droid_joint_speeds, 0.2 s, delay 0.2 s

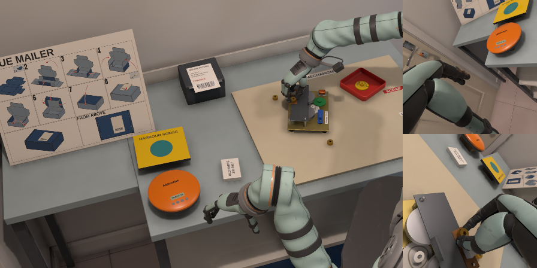R joints 13 74 -28 85 119 -53 -39, 425 -440 67, 0 0 -100, 72 69 0, 3, tips 12 28 105, 13 50 106, 5 37 59. L joints 18 -5 -19 131 43 -146 73, 392 103 193, 0 0 -100, -100 0 0, 81, tips 13 10 103, 18 -89 104, 3 -89 105. Torso joints 330. Base. Camera 84 775 1222, 33 -62 -71, -92 -39 -8

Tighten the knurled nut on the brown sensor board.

[-0.52, -0.34, 0.70, 0.55, -2.33, -0.64, 3.34, 1.00, 0.000, 0.000, 0.000, 0.000, 0.000, 0.000, 0.000, 0.000, 0.000, 0.00, 0.00, 0.00, 0.01, 0.00, 0.00, 0.00, 0.00, 0.000, 0.000, 0.000, 0.000, 0.000, 0.000, 0.000, 0.000, 0.000, 0.000, 0.000, 0.000, 0.00]
